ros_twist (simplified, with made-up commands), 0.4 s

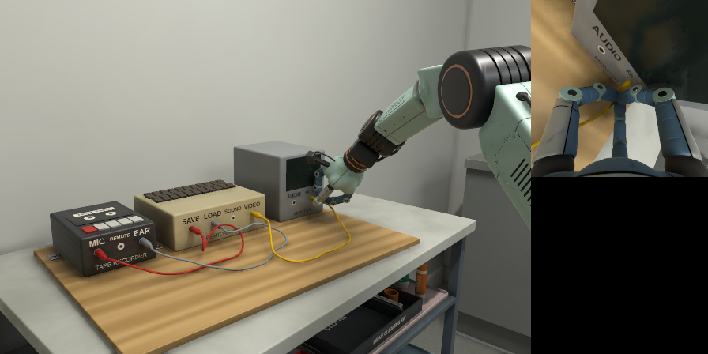R 688 -273 937, 69 0 -72, 29 -92 27, 1, tips 0 -10 133, 4 3 131, -9 6 134. Base. Camera -69 505 1256, 76 -61 -24, -63 -78 0

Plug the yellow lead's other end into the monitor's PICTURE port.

twist: {linear: {x: -0.002, y: 0.001, z: 0.001}, angular: {x: 0.00, y: 0.00, z: 0.00}}
gripper: {position: 0.000}
thumb: {thumb_x: 0.000, thumb_y: -0.014, thumb_z: 0.004}
index: {index_x: 0.015, index_y: 0.008, index_z: 0.003}
middle: {middle_x: -0.012, middle_y: 0.008, middle_z: 0.004}
cmd_vel: {linear: {x: 0.000, y: 0.000}, angular: {z: 0.000}}
